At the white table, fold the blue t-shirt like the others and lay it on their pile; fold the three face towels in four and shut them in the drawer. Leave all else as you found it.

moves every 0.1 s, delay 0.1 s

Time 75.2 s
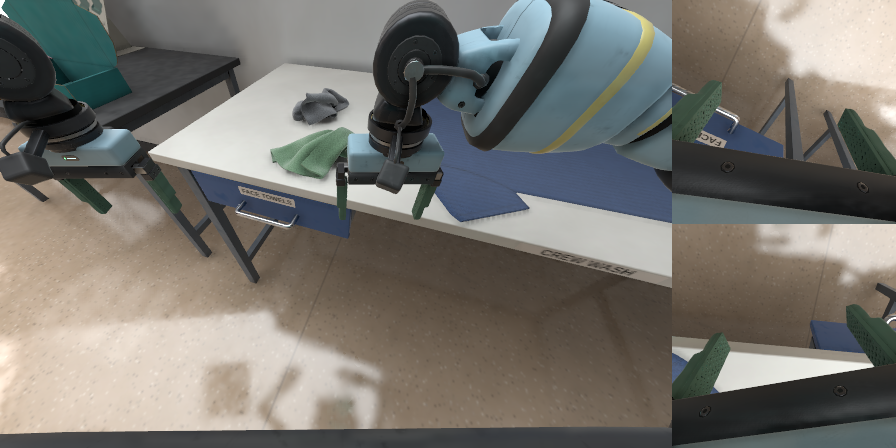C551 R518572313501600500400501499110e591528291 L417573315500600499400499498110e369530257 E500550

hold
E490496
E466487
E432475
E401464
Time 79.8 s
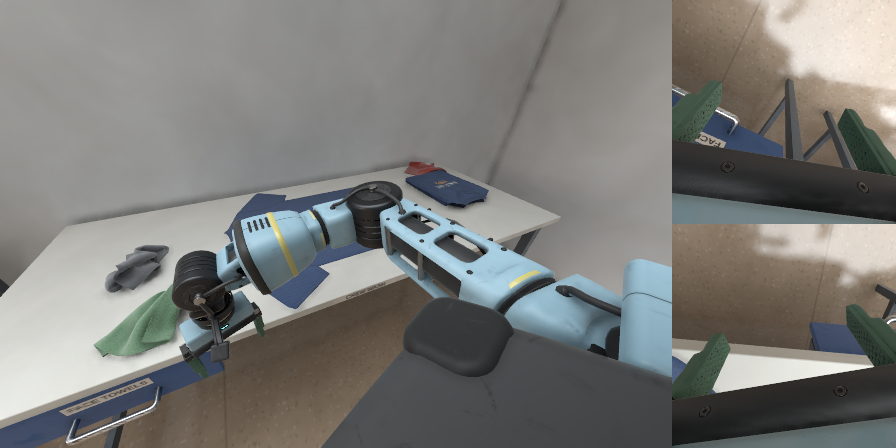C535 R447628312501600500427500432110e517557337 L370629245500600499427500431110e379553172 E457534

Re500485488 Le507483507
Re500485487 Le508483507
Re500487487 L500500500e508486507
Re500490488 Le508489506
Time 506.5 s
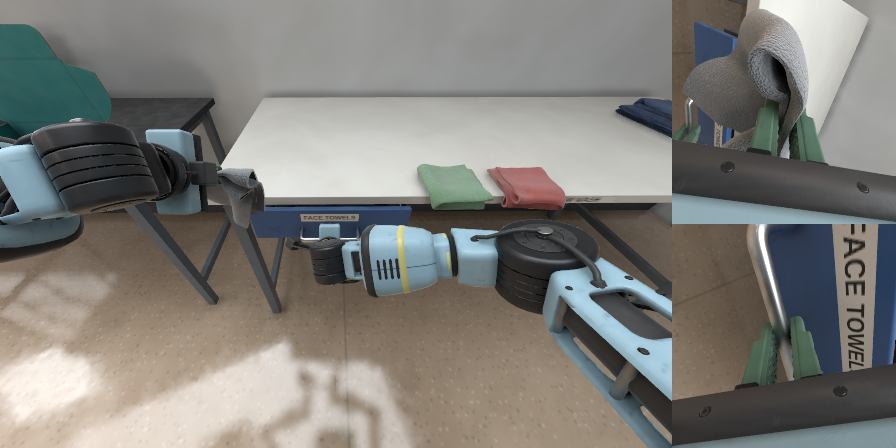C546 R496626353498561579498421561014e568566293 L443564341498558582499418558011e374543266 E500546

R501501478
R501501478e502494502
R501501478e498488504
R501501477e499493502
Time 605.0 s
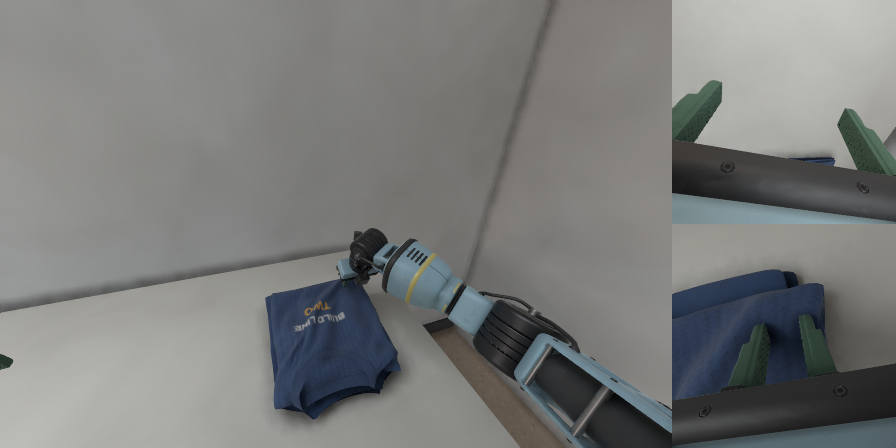C526 R512623393485588545595500532029e572582312 L392583283492597524470475592110e362559208 E483526

R504482497500500500507
R505481496
R504480496500500500505
R504480495
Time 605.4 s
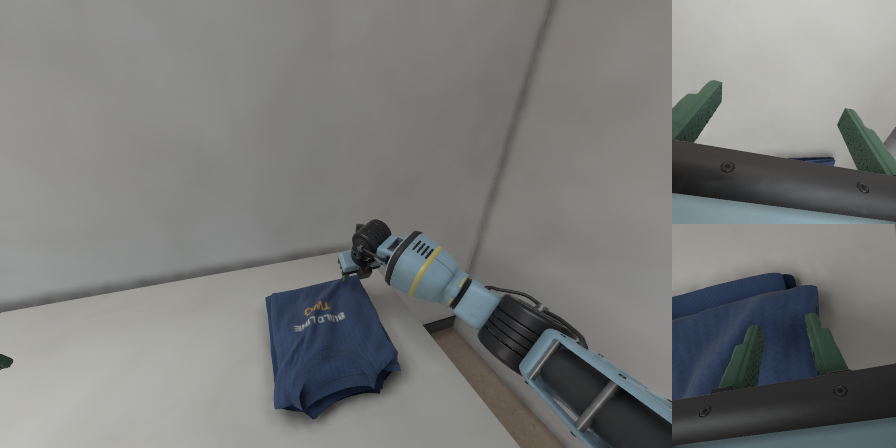C526 R513616392485588545595500532040e574580312 L392583283492597524470475592110e362559208 E483526

R506481494499499500508
R515485484499496498500
R525489472499494497508
R530492466498492496500
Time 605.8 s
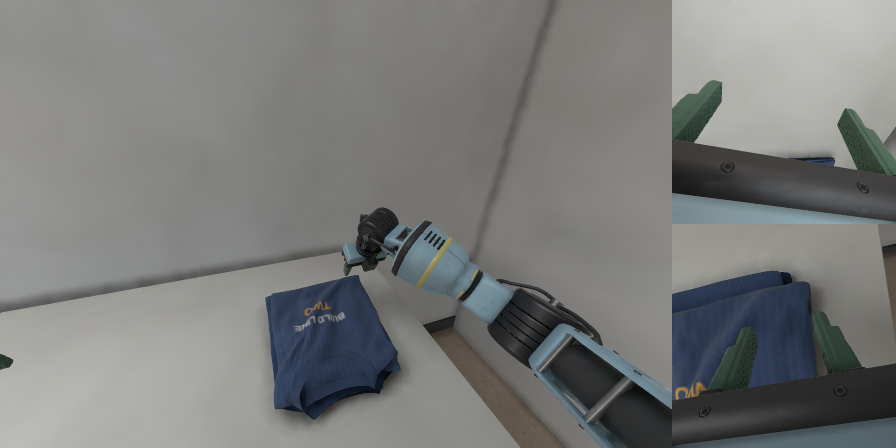C526 R517608388485589544594499534053e579578312 L392583283492597524470475592110e362559208 E483526

R530491466498492496508
R530492466498492495500
R530492466498492495508
R530491465497491496500
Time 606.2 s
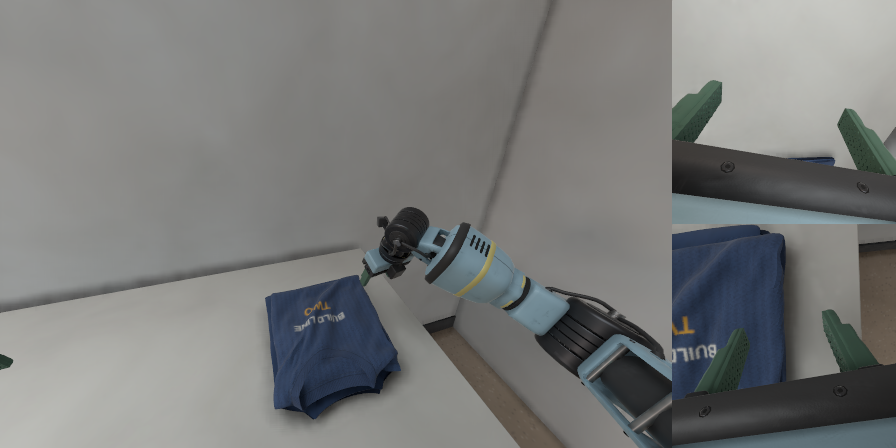C526 R529604374486590541589494544069e596578307 L392583283492597524470475592110e362559208 E483526

R530491466497491496508
R530492466498492496500
R530492466498492495509
R530491466498492495500
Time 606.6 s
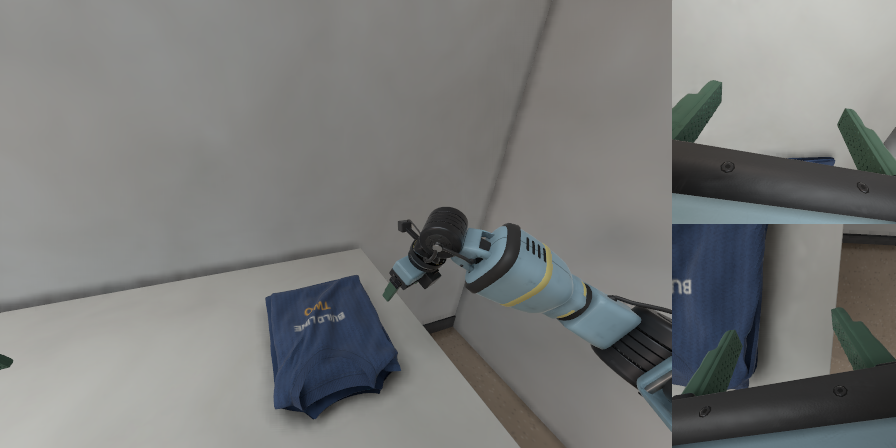C526 R544600357487592536582490556092e614573297 L392583283492597524470475592110e362559208 E483526

R530491465498492496508
R530491466497492496500
R530491466497492496508
R530491466498491495500
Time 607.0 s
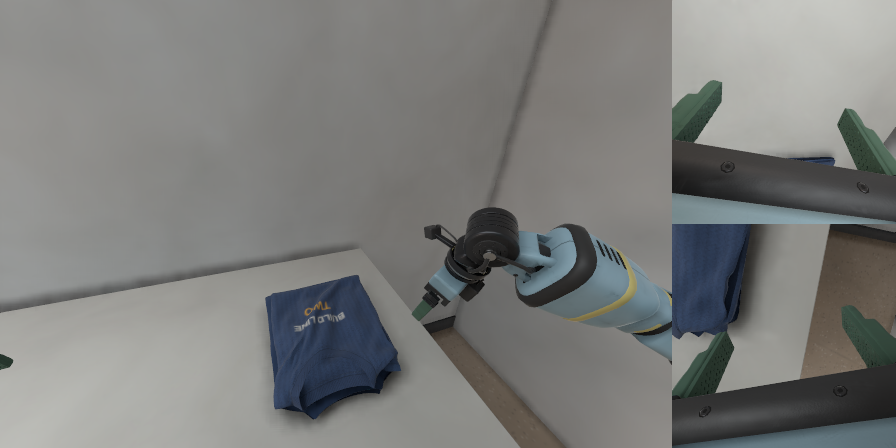C526 R555596345488594533575487565102e624569290 L392583283492597524470475592110e362559208 E483526

R527492468498492496500
R517495480498495498500
R506498493
hold
